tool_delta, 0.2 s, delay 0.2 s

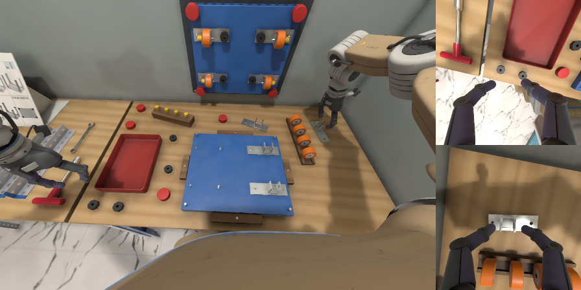R 461 493 482, 26 97 2, 8 0 -100, 45, tips 0 -31 146, 0 31 147. L -390 401 165, 0 100 0, 97 0 25, 45, tips 0 31 146, 0 -30 146. Base. Camera 555, 0 81 58, 100 0 0

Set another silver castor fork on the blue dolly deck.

R496499523500500499499t500500500i500500500 L500500500500500500501t500501500i500500500
